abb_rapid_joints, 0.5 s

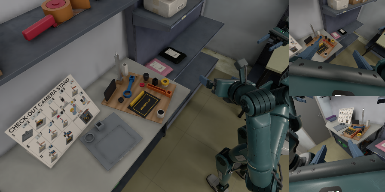R joints 15 37 3 128 -72 79 -34, 353 -125 374, 9 96 -27, 99 -10 -4, 69. L joints 121 127 -55 122 -50 91 -20, 209 432 538, 80 -34 -50, -46 -88 -14, 110. Torso joints 482. Base. Camera -64 895 1039, 54 -32 -78, -52 -85 -1
T_ROB_R: MoveAbsJ [15.3,37.3,3.0,128.4,-71.9,78.8,-34.0], vmax, fine, tool0;
T_ROB_R: g_MoveTo 68.5;
T_ROB_L: MoveAbsJ [120.5,126.8,-55.2,122.4,-50.4,90.9,-19.8], vmax, fine, tool0;
T_ROB_L: g_MoveTo 110.0;
Set_torso [482.2];
Set_base [0.0,0.0,0.0];

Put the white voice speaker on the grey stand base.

T_ROB_R: MoveAbsJ [15.4,37.3,3.0,128.4,-72.0,78.7,-33.9], vmax, fine, tool0;
T_ROB_L: MoveAbsJ [120.6,126.8,-55.3,122.3,-50.4,90.9,-19.9], vmax, fine, tool0;
Set_base [26.2,52.2,2.0];
